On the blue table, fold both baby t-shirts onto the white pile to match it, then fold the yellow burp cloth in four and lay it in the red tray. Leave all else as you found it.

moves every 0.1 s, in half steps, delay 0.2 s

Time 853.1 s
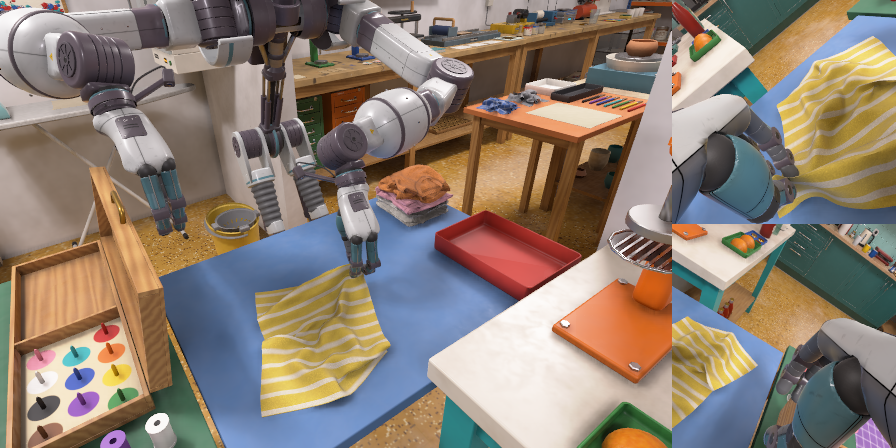C530 R430577399500600500555500417038t522529653i530587654m506588654e323519491 L507628430500600500463500593000t523448651i533431654m506435652e573564543

L498500499
L498500499500500500500
hold
hold
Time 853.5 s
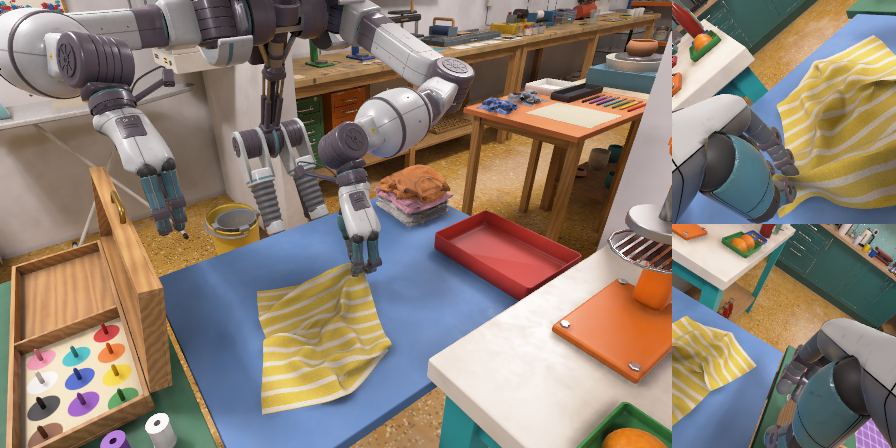C530 R430577399500600500555500417038t522529653i530587654m506588654e323519491 L507628430500600500463500593000t523448651i533431654m506435652e573564543

hold
hold
hold
hold
hold
hold
hold
hold
hold
hold
hold
hold
hold
hold
hold
hold
hold
Lm501505497
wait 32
Lm500506498
hold
hold
Lt503471486
Rt500499500i500501500
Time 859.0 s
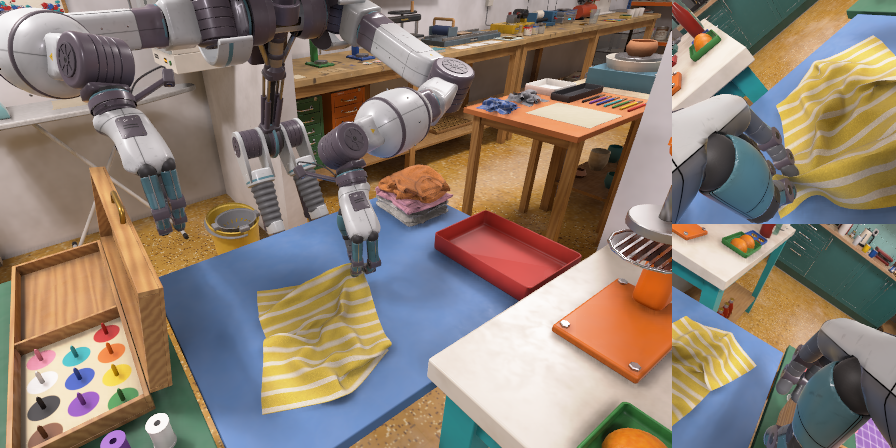C530 R430577399500600500555500417038t522529653i530587654m506588654e323519491 L507628430500600500463500593000t523448651i533431654m506435652e573564543

R505506503500502500500 L502500501500504500500
R512514511500504500500m500501500 L502500501500508500500
R520524517500506500500i500501500 L502500501500510500500
R525528520500506500500 L500500500500514500500
R530534524500508500500t500498500i500502500m500502500 L500500500500518500500e514488505
R532538525498510499500t500499500i500501500m500501500 L502498501499518502500
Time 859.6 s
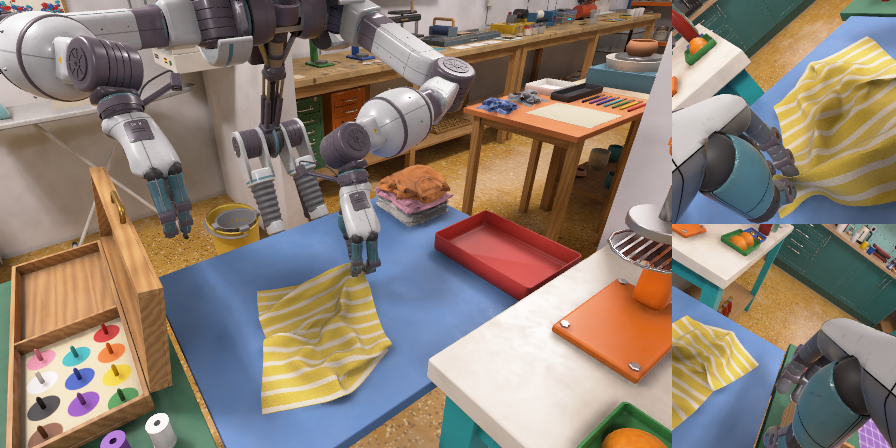C530 R432580401500600500553500415040t522528653i530588655m506588654e324519490 L507628431500600500468500595000t523448651i533431654m506435652e574564544

R533544526497510500500t500498500i500502500m500502500 L502498501500518503500
R534546524499510502500t500499500i500501500m500501500 L502498501502516501500
R539552525500508500500t500498500i500502500m500502500 L503498500500514500500
R542554524500508500500t500499500i500501500m500501500 L503500500500514500500
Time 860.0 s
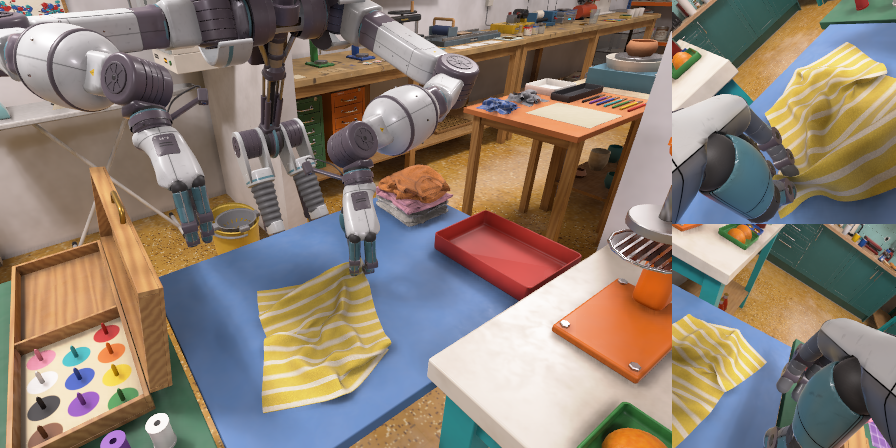C530 R439588406500600499547499412042t521527653i530590655m506590654e326520488 L507628431500600500480500598000t523448651i533431654m506435652e577562545

R542556524500510500500t500497500i500502500m500502500 L500502500499512502500
R541556522500510500500t500499500i500501500m500501500e535502468 L500500500499512502500
R538560519500510500500t500497500i500502500m500502500e535502468 L502500501500512500500
R536560518500510500500t500499500i500501500m500501500e537506468 L502498501500512500500
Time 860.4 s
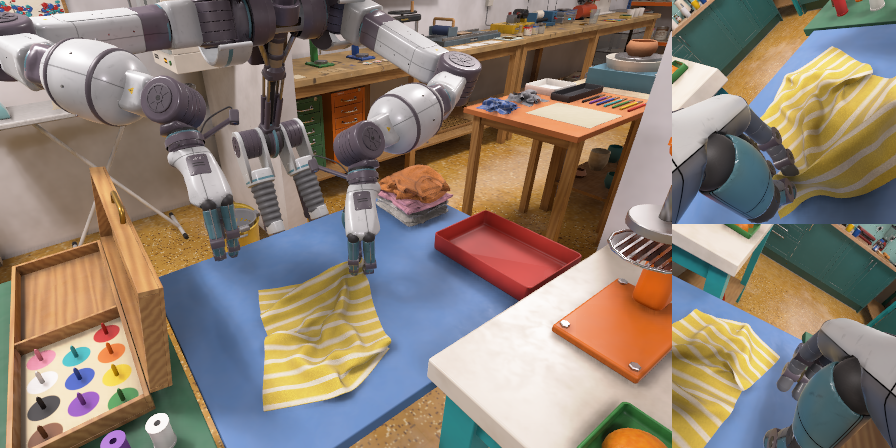C530 R448600412500600500541500409046t521525653i530591655m506591654e332521482 L507627431500600500490500600000t523448651i533431654m506435652e578561546

R533560516500508500500t500498500i500502500m500502500e539510469 L500502503502510501500
R529556511500506500500 L501496498500510500500
R523558509 L500500500500508500500
R520558507 L500504503500506500500
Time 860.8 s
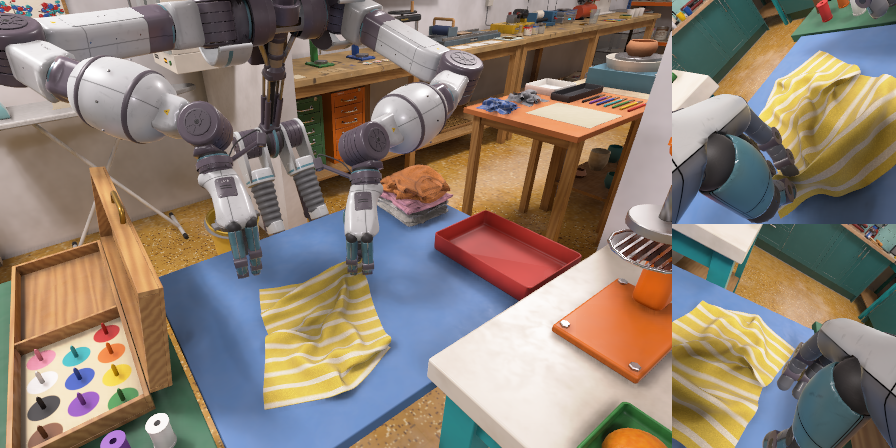C530 R454611415500600500535500406049t521523653i530593655m506593654e340522475 L507628431500600500498500600000t523448651i533431654m506435652e580560547

R519550504 L503498500499506502500
R515546503 L501498498499506502500
R513540502 L500500500502504501500
R510534500 L499500502502504501500
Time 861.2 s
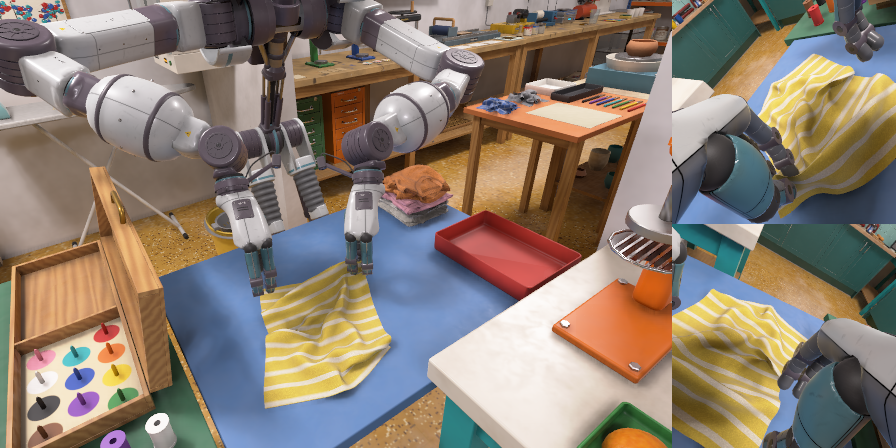C530 R460624417500600500534500406051t521522653i530594655m506594654e346525470 L508627431500600500504500600000t523448651i533431654m506435652e580559547

R504522501 L500498500
R502510501
hold
R500500500
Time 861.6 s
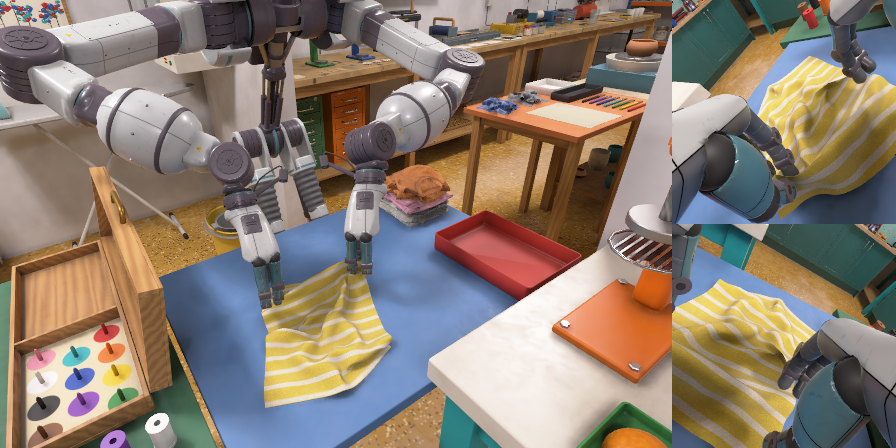C530 R462632417500600500534500406051t521522653i530594655m506594654e350528468 L508627431499600500507500600000t523448651i533431654m506435652e581559548

Rt500501500i500499500m500499500
R500506503500502500500
R501512506
R503520510499504502500t500501500e513502492
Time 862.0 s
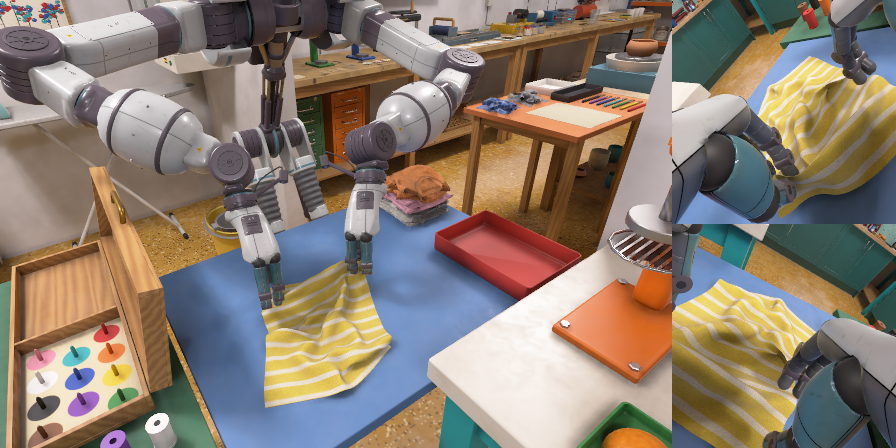C530 R462632417500600500534500406051t521523653i530594655m506594654e350528468 L508627431499600500507500600000t523448651i533431654m506435652e581559548

R502522511499506502500t501507499i500496499m500498499
R503522510500506500500t500502500i500498500m500498500
R502520511500506500500t500505500i500496500
R503512507t500498501i500501501m500501501
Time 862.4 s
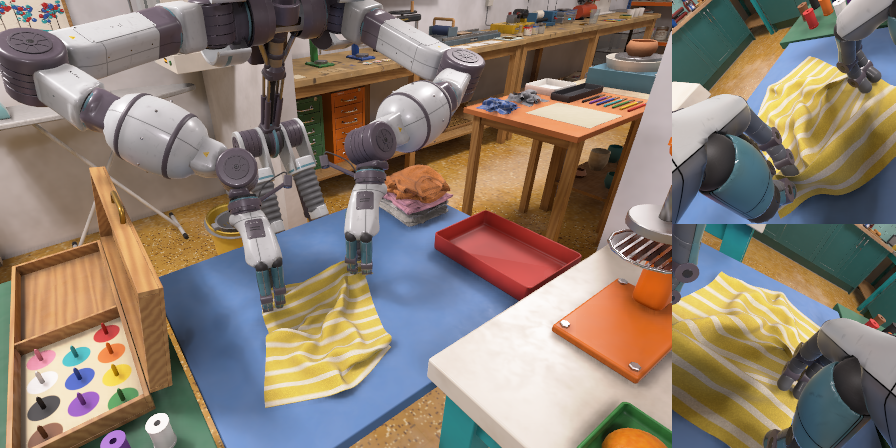C530 R463636420500600500530500405045t522526653i530591654m506593654e352529467 L508627431499600500507500600000t523448651i533431654m506435652e581559548

Rt500501500i500499500m501500500 L500500500
R500502500t500498500m500498500
Rm500498500
hold
hold
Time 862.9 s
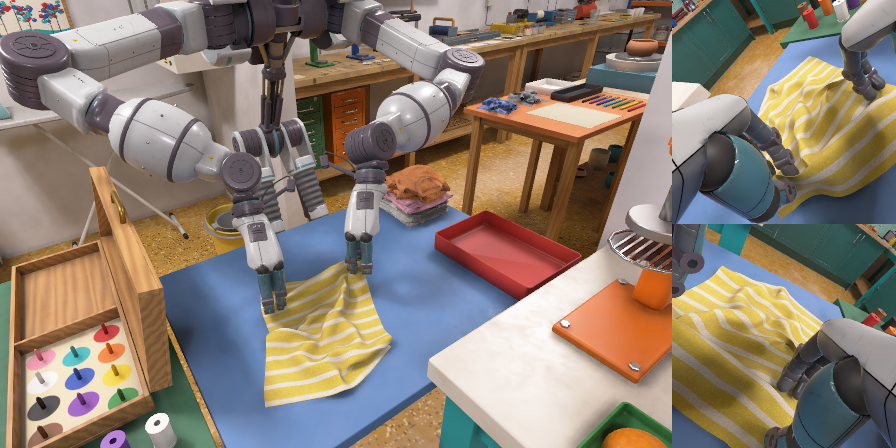C530 R463638421500600500528500404043t522527653i530590655m506592654e353531467 L508627431499600500507500600000t523448651i533431654m506435652e581559548

hold
R500502500
R500506500
R500506500
R500506500
hold
